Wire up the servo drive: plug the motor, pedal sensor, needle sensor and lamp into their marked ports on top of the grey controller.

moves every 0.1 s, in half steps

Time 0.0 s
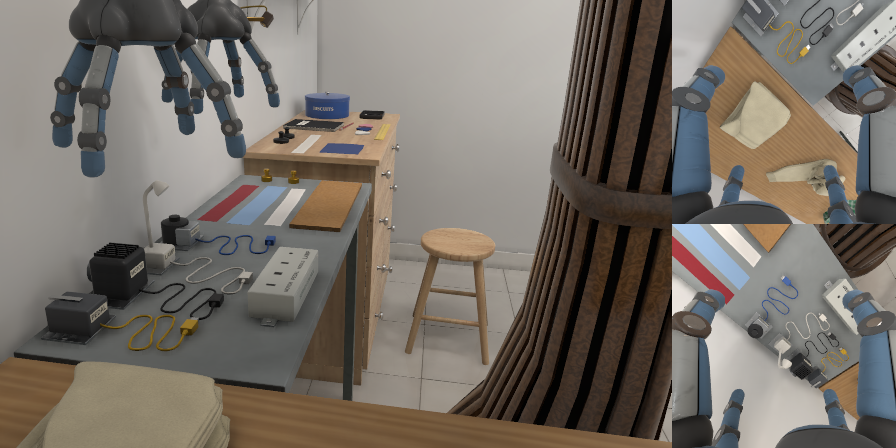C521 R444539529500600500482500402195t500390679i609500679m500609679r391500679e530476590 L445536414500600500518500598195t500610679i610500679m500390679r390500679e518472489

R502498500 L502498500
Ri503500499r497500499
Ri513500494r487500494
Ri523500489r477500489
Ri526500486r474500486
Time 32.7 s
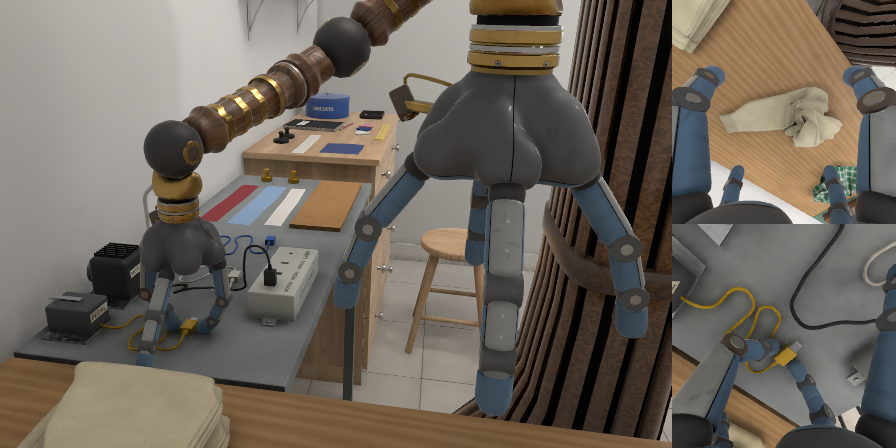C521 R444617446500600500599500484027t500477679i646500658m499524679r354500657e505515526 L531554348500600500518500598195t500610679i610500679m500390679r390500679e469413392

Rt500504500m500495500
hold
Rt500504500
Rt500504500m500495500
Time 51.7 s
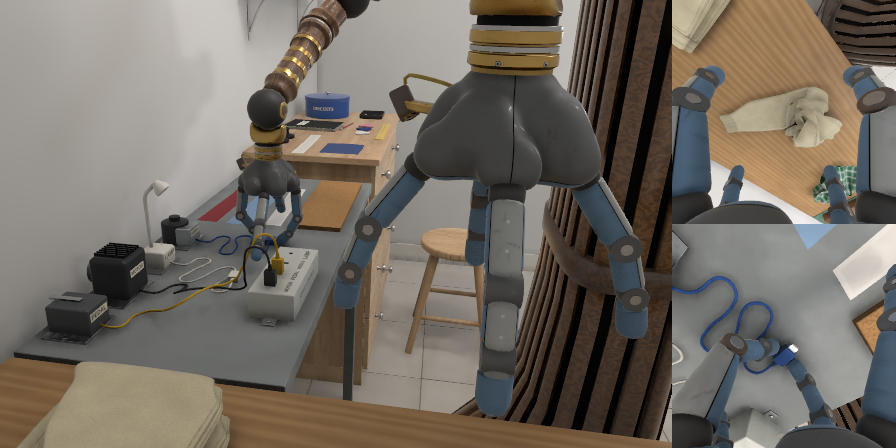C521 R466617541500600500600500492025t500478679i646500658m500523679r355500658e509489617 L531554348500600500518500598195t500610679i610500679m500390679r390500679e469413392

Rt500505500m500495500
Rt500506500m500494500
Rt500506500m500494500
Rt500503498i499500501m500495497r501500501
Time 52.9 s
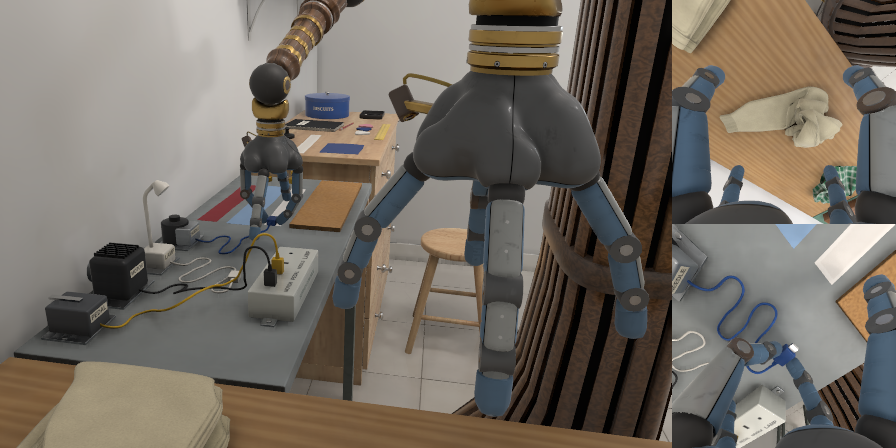C521 R469603538500600499598500480015t500483679i629500670m500518680r371500670e509483621 L531554348500600500518500598195t500610679i610500679m500390679r390500679e469413392

R558486439498564502500i493500504r507500504
R560494435498568502500
R560494435498568502500
R560494437498568504500
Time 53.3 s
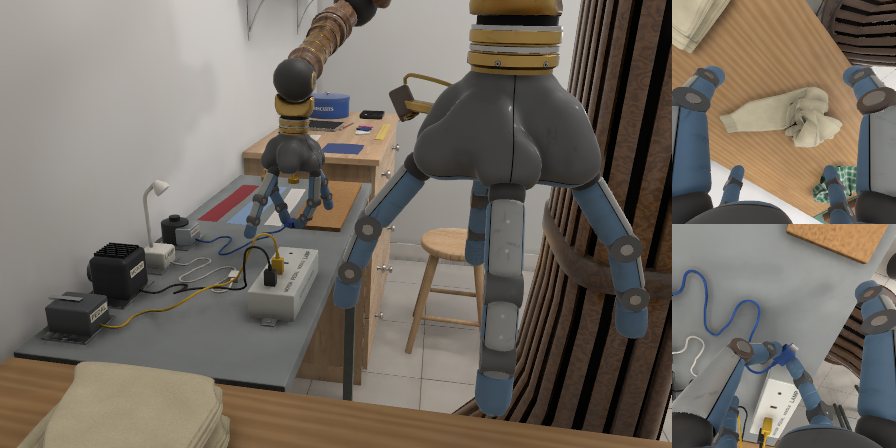C521 R481601524497600499575501434015t500483679i622500674m500518680r378500674e514496618 L531554348500600500518500598195t500610679i610500679m500390679r390500679e469413392

R560494437496568504500
R560494437496568502500e527574464
R558496439498566502500
R551498444498560502500
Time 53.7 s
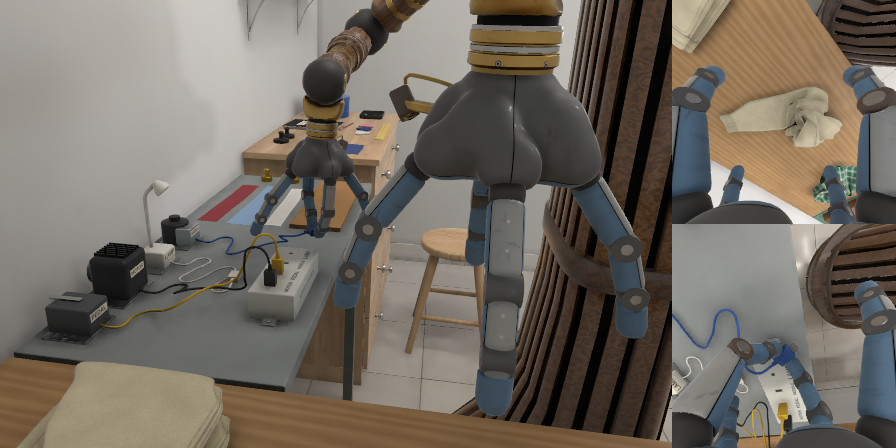C521 R494600510494600499532500405015t500483679i622500674m500518680r378500674e521513611 L531554348500600500518500598195t500610679i610500679m500390679r390500679e469413392

R540508457498544502500
R522528478500524502500
R511530493
R504514500500502500500
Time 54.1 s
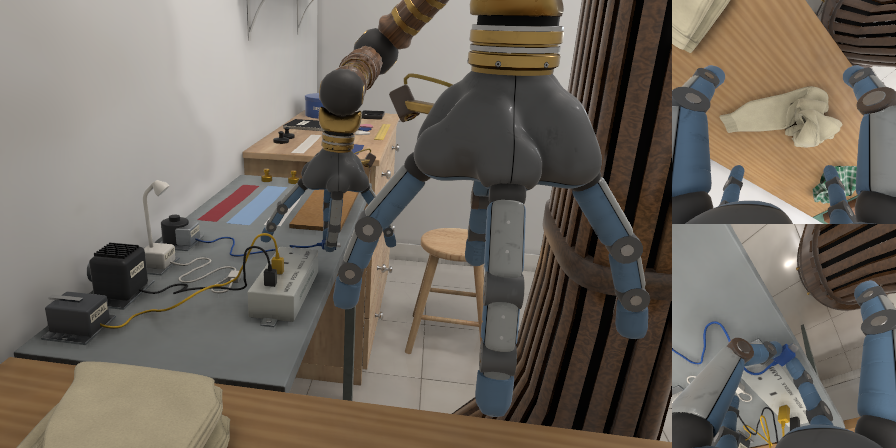C521 R499604504493600500510500401015t500483679i622500674m500518680r378500674e526522605 L531554348500600500518500598195t500610679i610500679m500390679r390500679e469413392

hold
hold
hold
hold
R502510502
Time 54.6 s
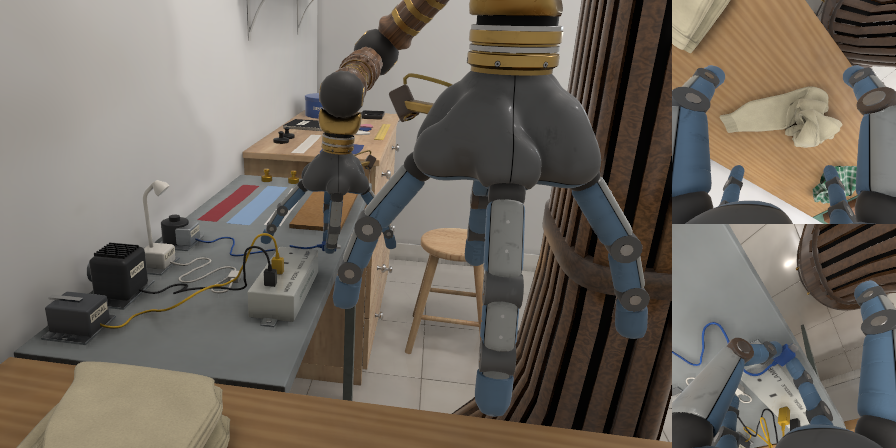C521 R499605504493600499510500400015t500483679i622500674m500518680r378500674e526522605 L531554348500600500518500598195t500610679i610500679m500390679r390500679e469413392

R502522502
R500522502
R500516502
R496514502
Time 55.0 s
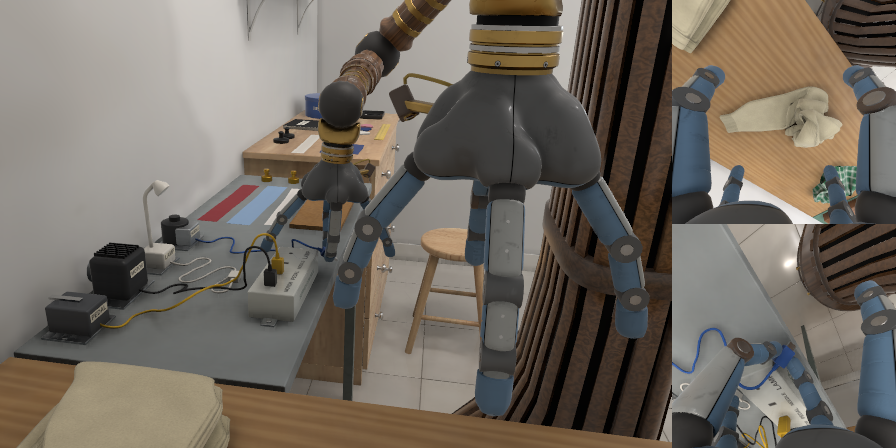C521 R499609504493600499510500400015t500483679i622500674m500518680r378500674e527523604 L531554348500600500518500598195t500610679i610500679m500390679r390500679e469413392

R494514501
R492512501
R492510501
R490508501
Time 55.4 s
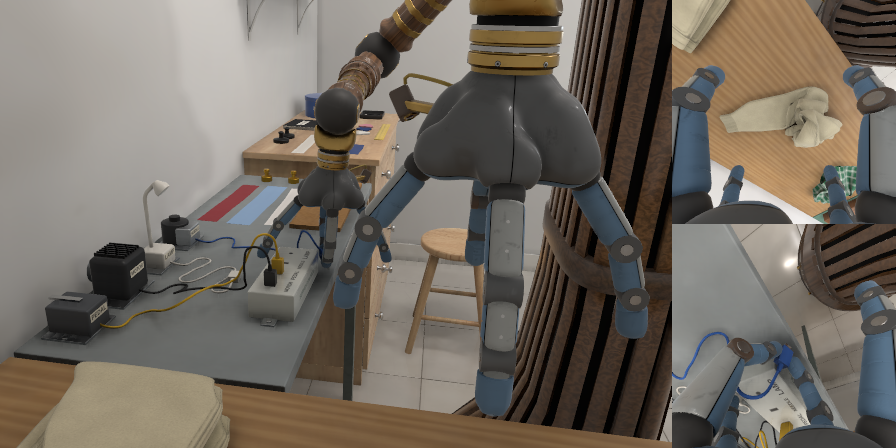C521 R497612504493600500510500401015t500483679i622500674m501518680r378500674e527523603 L531554348500600500518500598195t500610679i610500679m500390679r390500679e469413392

R490506501i499500500m497490495r501500500
hold
hold
hold
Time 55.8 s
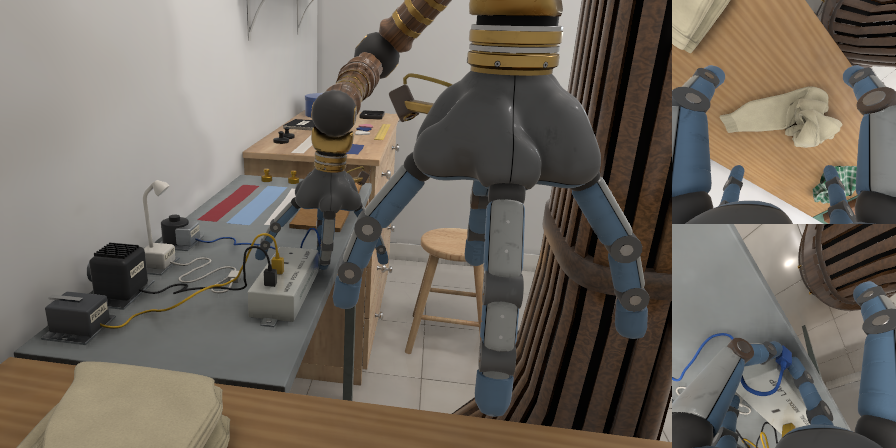C521 R496613503493600499510500400015t500483679i621500674m501518680r379500674e527524603 L531554348500600500518500598195t500610679i610500679m500390679r390500679e469413392

hold
R504482500t500513493i504500498m498479488r496500498
R508460501t500523486m498466476
R506432501498494502500t501530479i501500500m499457465r499500500
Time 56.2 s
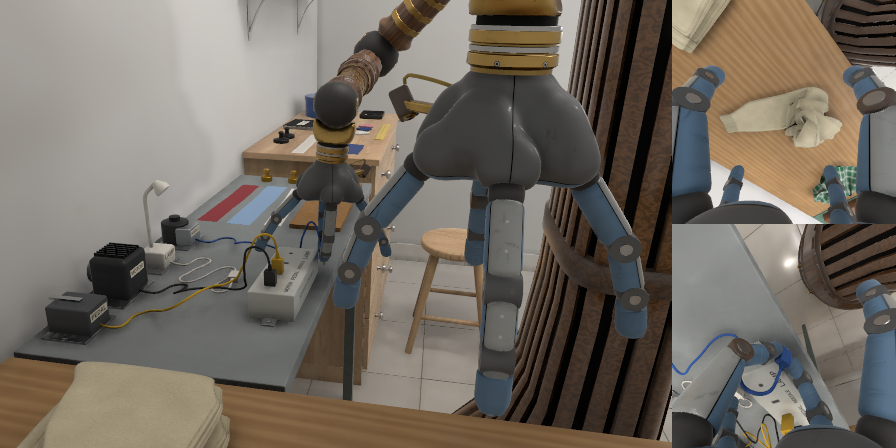C521 R497607503493600499511500401013t500484679i624500673m500517679r376500673e526523604 L531554348500600500518500598195t500610679i610500679m500390679r390500679e469413392

R502414502498484502500t500530479i496500502r504500502
R491424505498464502500i494500503r506500503
R481442508498444502500i494500503r506500503
R475452510498434504500i496500502
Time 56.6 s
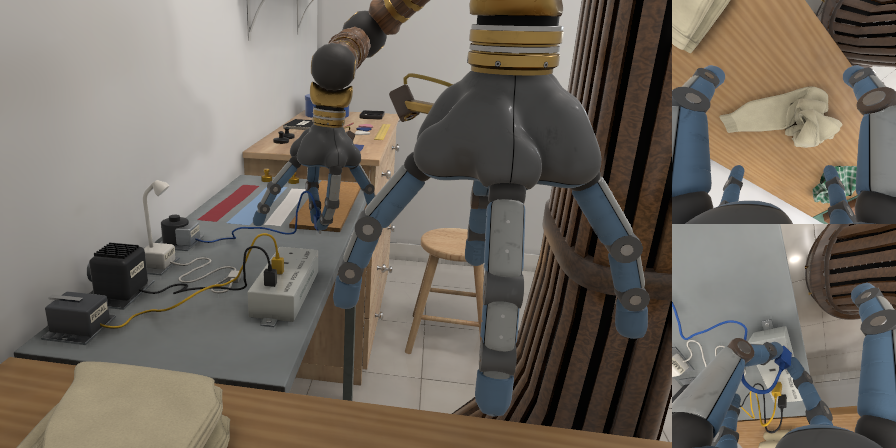C521 R493591504492600495542499409013t500484679i618500676m500517679r382500676e519512609 L531554348500600500518500598195t500610679i610500679m500390679r390500679e469413392

R475456508496434504500
R474462502496434504500
R471472491496434504500
R469496469496434504500
